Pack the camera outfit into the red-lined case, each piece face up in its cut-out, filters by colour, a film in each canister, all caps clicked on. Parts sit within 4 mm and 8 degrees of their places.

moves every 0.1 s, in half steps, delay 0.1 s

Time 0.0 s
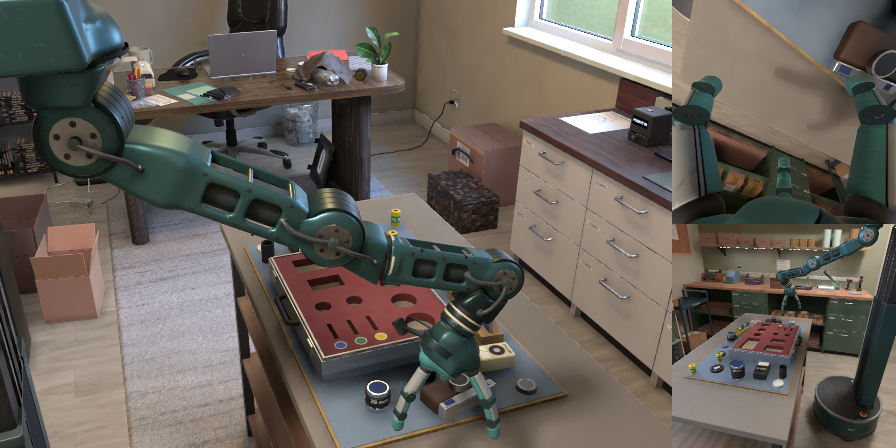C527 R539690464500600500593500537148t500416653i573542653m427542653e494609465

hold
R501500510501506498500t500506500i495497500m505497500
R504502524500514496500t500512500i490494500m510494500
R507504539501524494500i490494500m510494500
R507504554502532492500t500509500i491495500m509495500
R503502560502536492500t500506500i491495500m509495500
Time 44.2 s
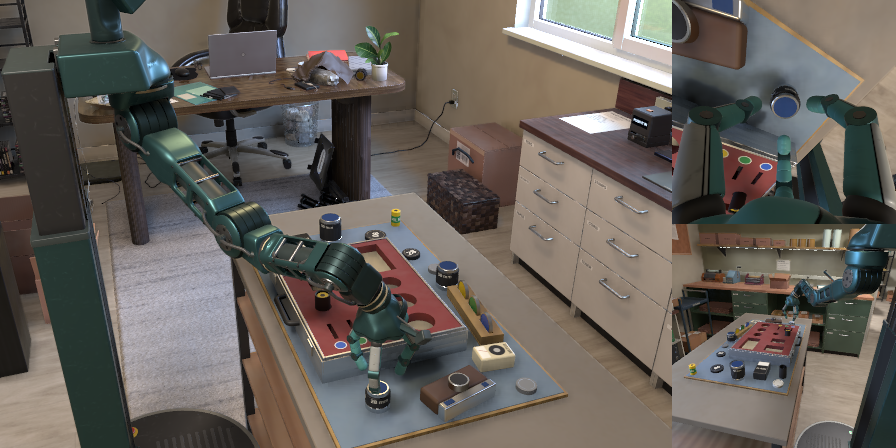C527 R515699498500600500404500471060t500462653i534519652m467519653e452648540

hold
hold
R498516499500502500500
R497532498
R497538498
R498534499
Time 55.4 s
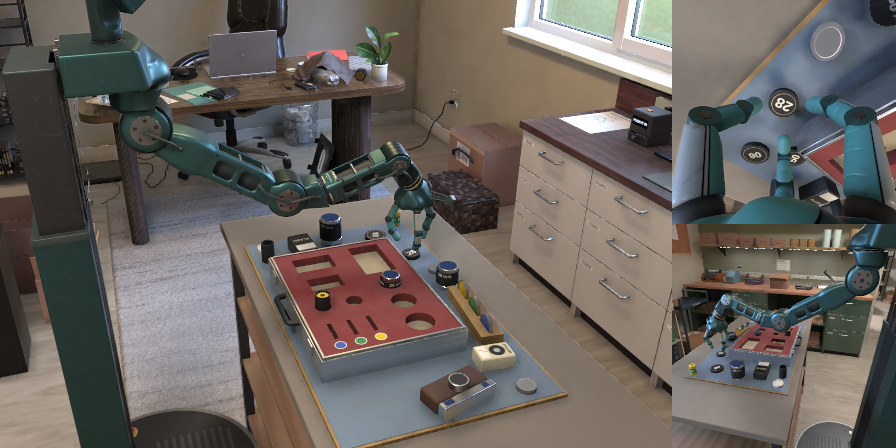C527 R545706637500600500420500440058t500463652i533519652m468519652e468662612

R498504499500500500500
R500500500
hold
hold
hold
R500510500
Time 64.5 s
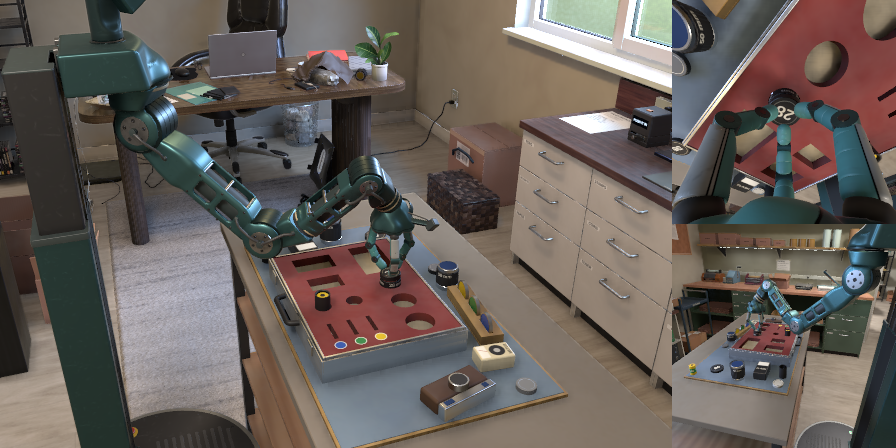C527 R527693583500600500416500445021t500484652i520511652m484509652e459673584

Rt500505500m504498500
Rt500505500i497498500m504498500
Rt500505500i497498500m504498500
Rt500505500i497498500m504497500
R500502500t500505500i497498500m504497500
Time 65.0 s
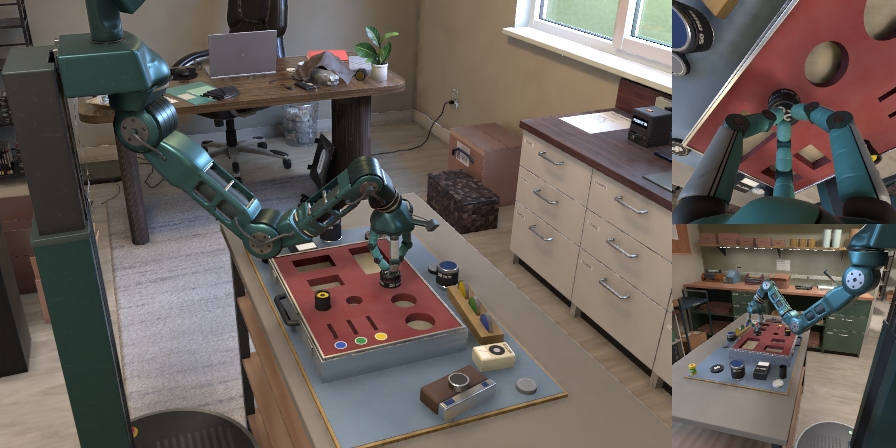C527 R527693583500600500416500445009t500491652i516509652m490506653e459673584

R500506500i497498501m505497500
R500512500i497498501m505497500
R500518500i496498500
R500526500i495497499
R502532501i495497499
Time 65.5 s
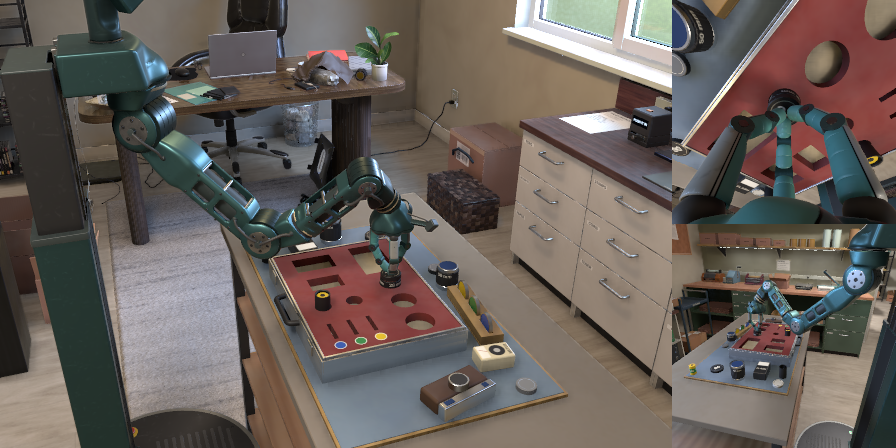C527 R526694583501600500416501445002t500494653i511506653m493504654e458673584

R503536499i496497500
R503540499i496498500
R503544499i495497499
R503548499t500513493i486492491m516491490
Rt500524485i473484478m529484477
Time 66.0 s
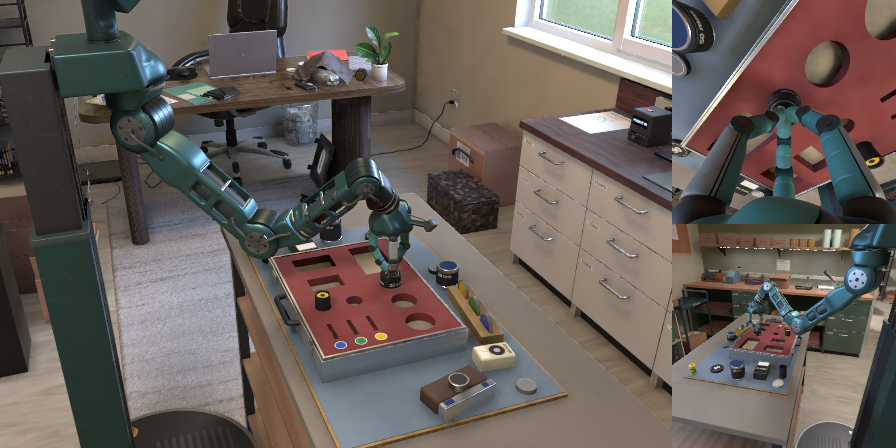C527 R526694583502600500416502445000t500494653i508504653m493504653e458674585

R503548499t500532476i464479465m537478463
Ri466480466m536479465
Rt500530478
Ri466481467
Rt500529479i467481469m535480467
R499538497t500515488i479488481m523487480
R499528497t500486499i507504497m494503497
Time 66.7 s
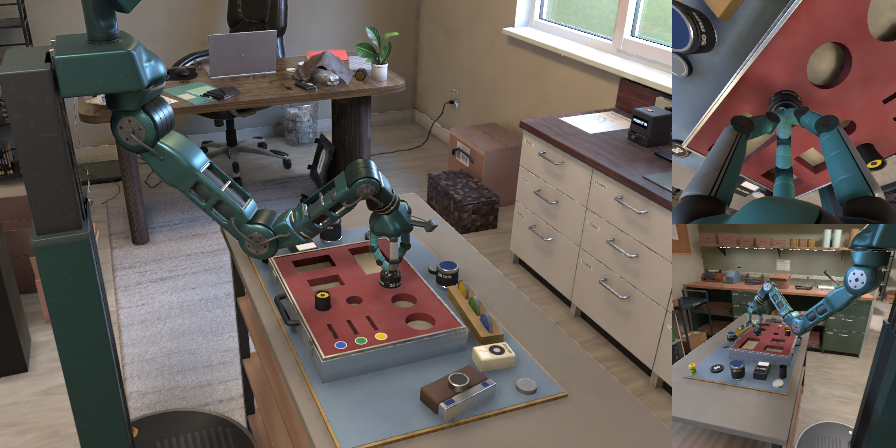C527 R527694583503600500416503445000t500495652i506503651m494503652e458674585

R499518497t500472501i527516501m472516501
R501504498t500466503i529517503m470517503
R502484501t500466504i529516504m470517504
R506474506499502502500t500478501i520511501m478513501
R524464514500506500500t500493500i506504500m491505500
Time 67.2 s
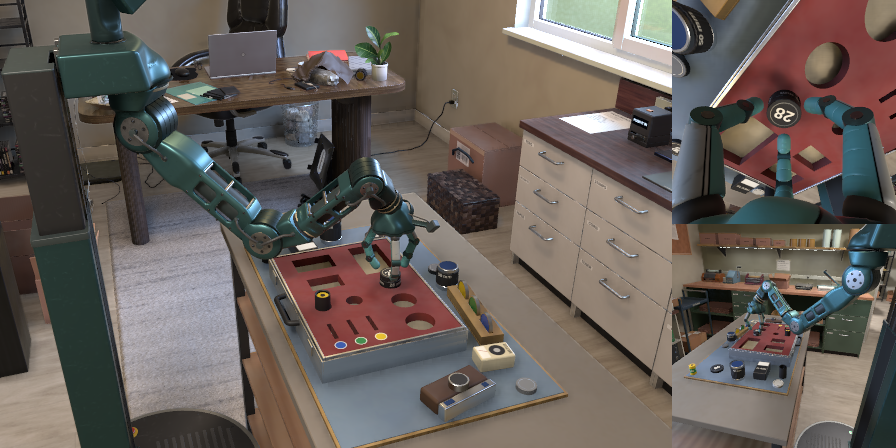C527 R527692583500600500416500446068t500458652i536521652m464521652e460672584

R545464522500512500500t500501500i500500501m499500500
R568476534500516500500i497498500m504498500
R584488543500520500500i498499500
R590500548500520500500m502499500
R591506546499520497500
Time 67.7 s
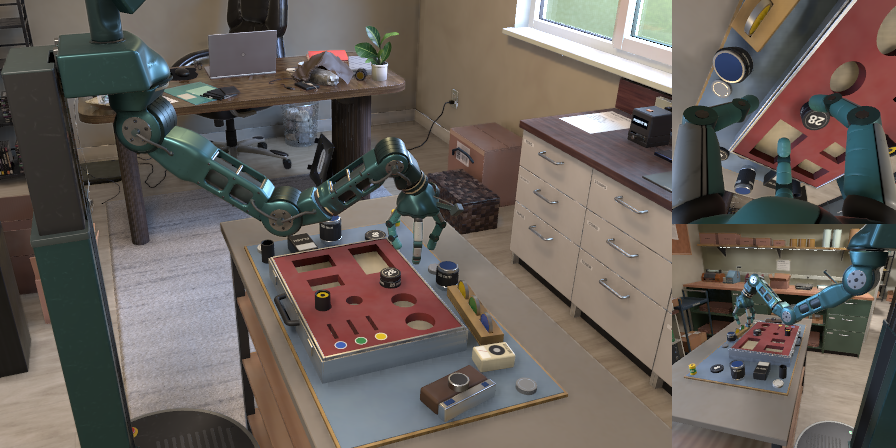C527 R543687591499600500410499457067t500458652i536521652m463521652e469662589

R583510541499520497500
R568512534499516497500
R548514525499512497500
R528512515
R513506506
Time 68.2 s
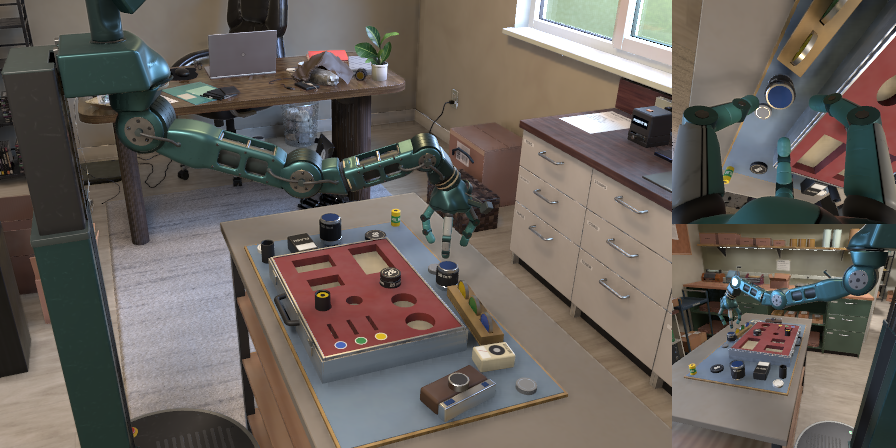C527 R561690600499600500404499471067t500458652i536521652m464521652e480641596

R504502500499502497500
hold
hold
R500502500
R500510500e500510500
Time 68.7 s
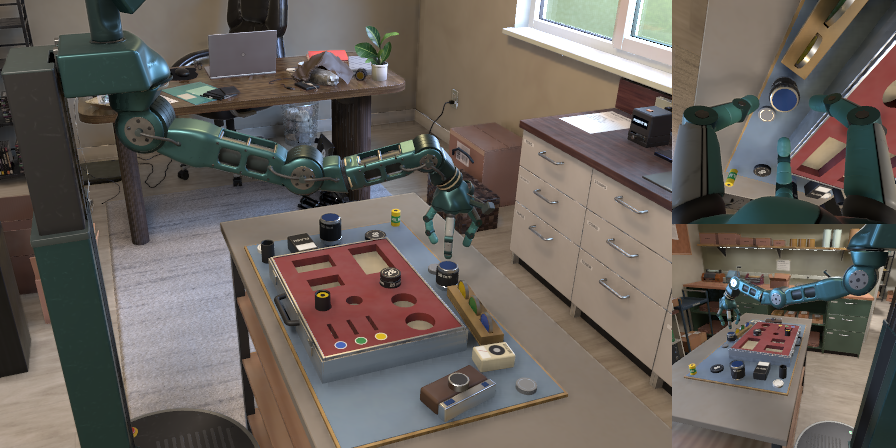C527 R562690600500600500404500472067t500458652i536521652m464521652e479641596

R500522500e501522498
R500528500e501528498
R500520500e501522498
hold
hold
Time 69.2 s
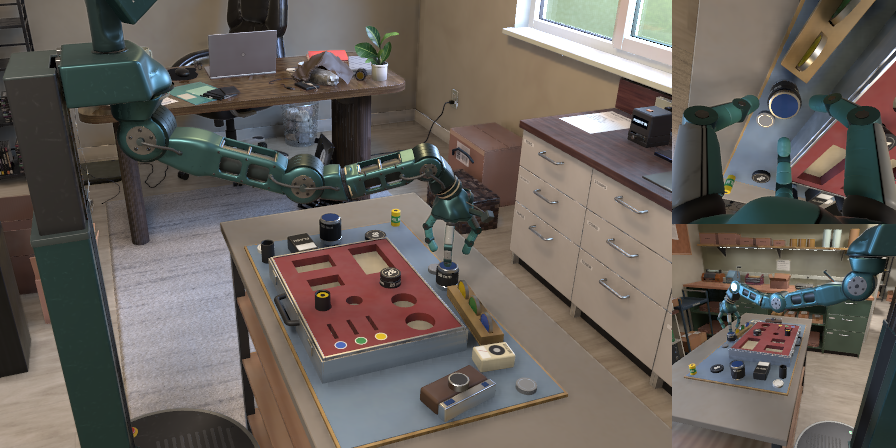C527 R562695600500600500404500472067t500458652i536521652m464521652e479646596

hold
hold
hold
R500504500
R500506500
hold
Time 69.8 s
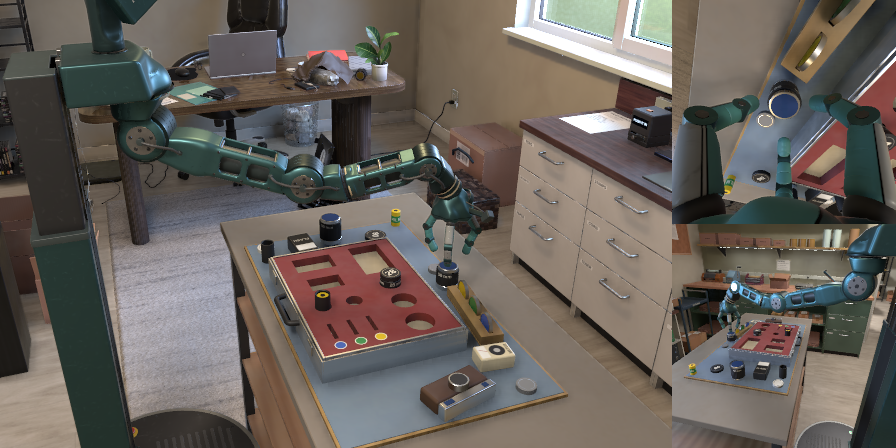C527 R562695600500600500404500472067t500458652i536521652m464521652e479646596

R499502502
hold
hold
hold
R498516499
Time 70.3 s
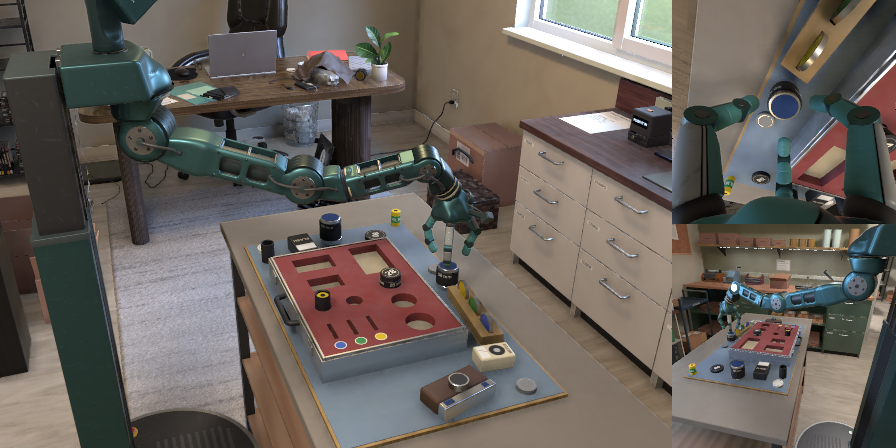C527 R562696600500600500404500472067t500458652i536521652m464521652e479647596

R498532499502498501500
R498540499
R500534500
R500528500
R500518500
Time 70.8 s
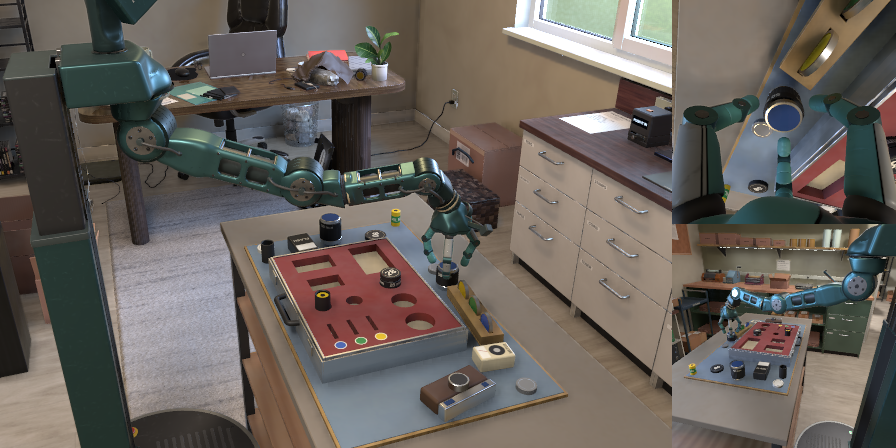C527 R562704600500600500404500471067t500458652i536521652m464521652e479648596

R500508500
R500504500
hold
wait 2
Rt500505500i495497500m504497500
Rt500511500i491495500m509495500
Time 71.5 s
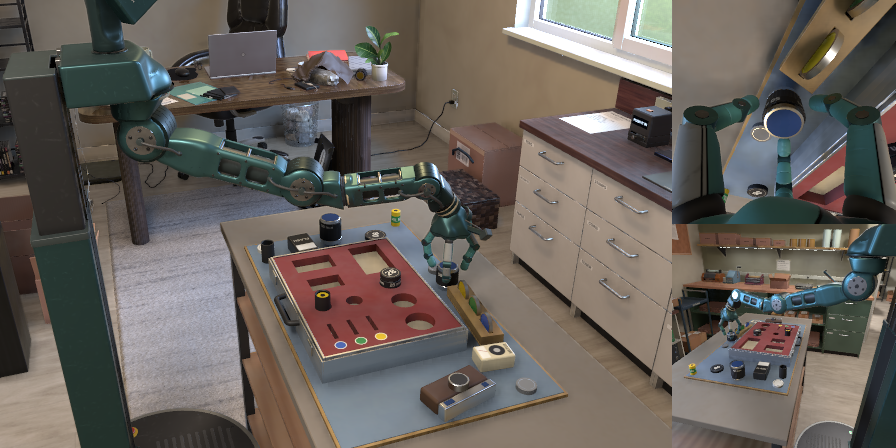C527 R562706600500600500404500471067t500458652i536521652m464521652e479648596

Rt500502500i497498500m503498500
Rt500507499i491495498m509495498
Rt500503500i497499500m502499500
Ri496498500m503498500
Rt500501500i498499500
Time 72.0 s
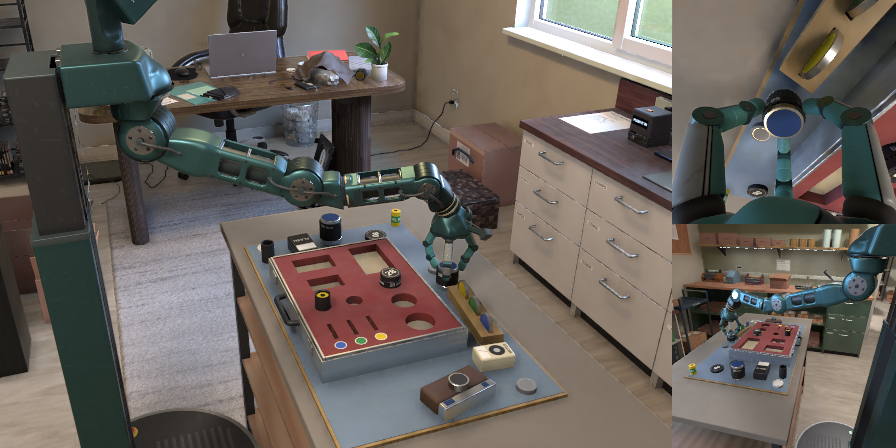C527 R562706600500600500404500471049t500467652i529517652m472516651e479648596

Rt500506498i490494497m509495497
Rt500512496i484491494m516491494
Rt500513495i482490492m517490493
Ri483491493
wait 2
R500488500
R498472499
R494450491
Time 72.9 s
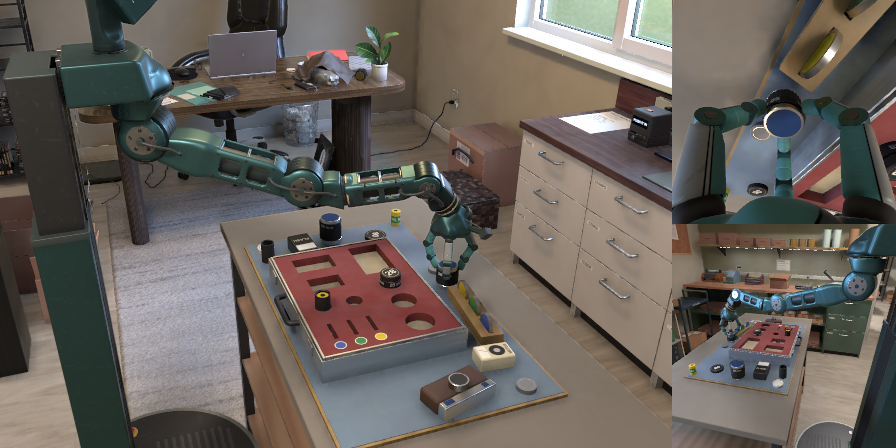C527 R562704600500600500404500471046t500468652i527516652m473516651e479648596

R484432483
R472426469
R459434456
R448446443
R442458434499498502500
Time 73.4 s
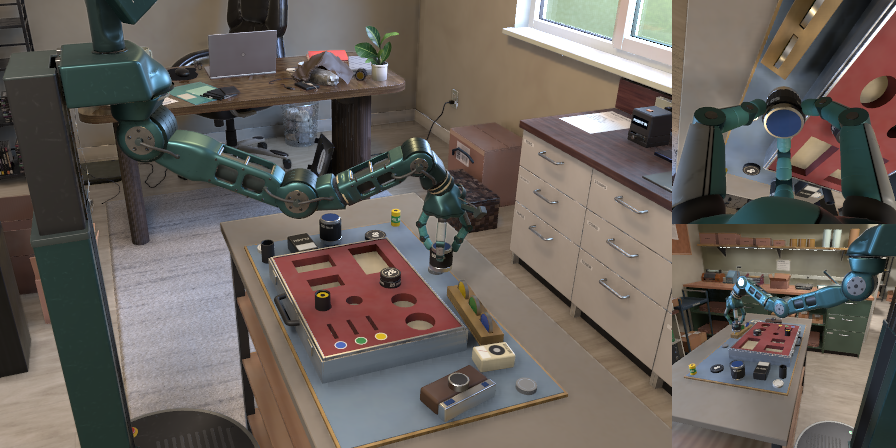C527 R555688592500600500404501471046t500468652i527516652m473516651e477653592

R438468428
R437474427
R436486428502498501500
R440500433
R450518444
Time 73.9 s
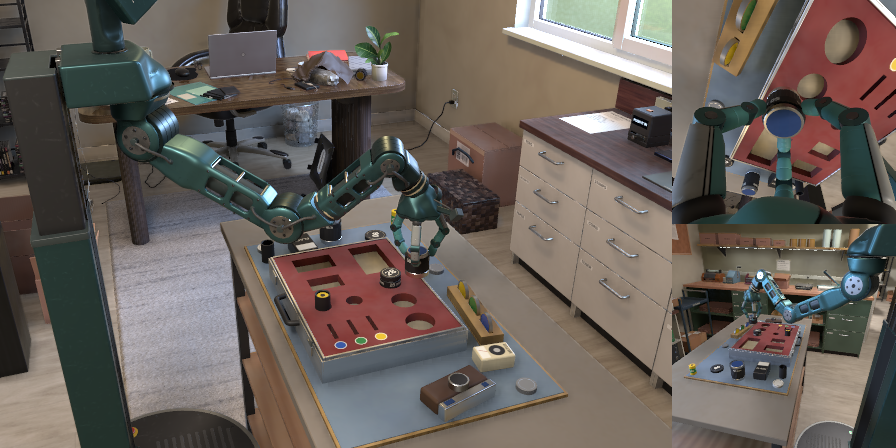C527 R538682573501600500405501469046t500468652i527516652m473516651e470662581

R463528457
R479530476
R492524490
R497512498
hold
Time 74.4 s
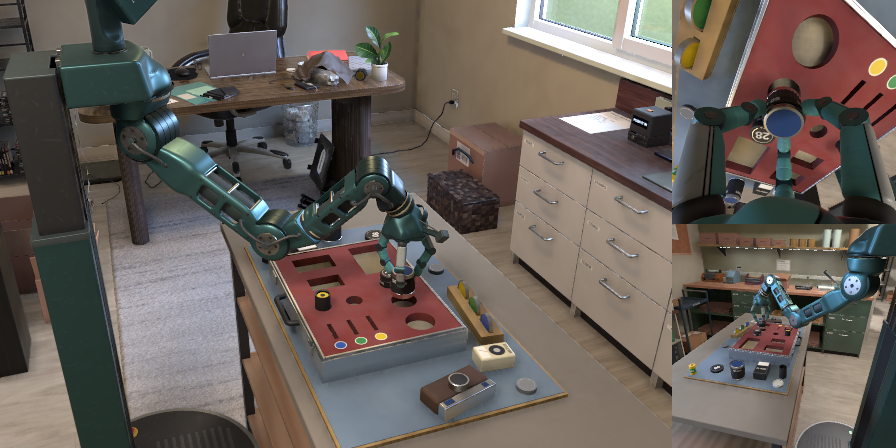C527 R531688565500600501405500469046t500468652i527516652m473516651e464670576

hold
hold
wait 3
R502502501
R503508499
R504510498499498502500
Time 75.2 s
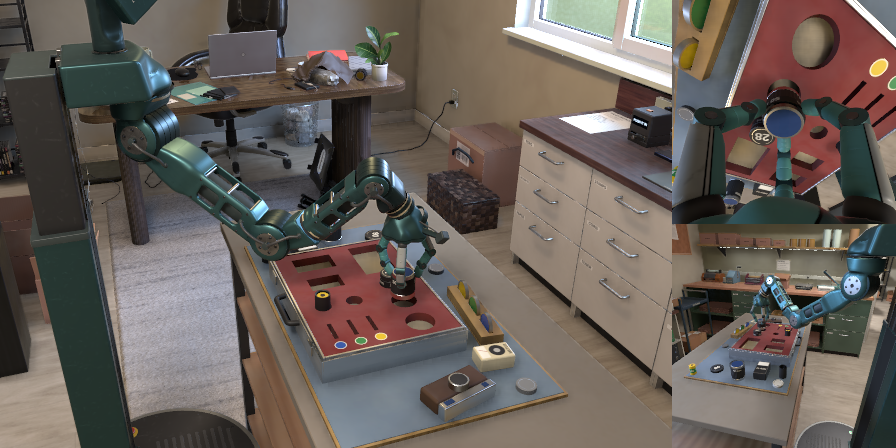C527 R532689565500600501405500469046t500468652i527516652m473516651e464670576

R504508498
R504506498
R500506500
R498506499
R498508499
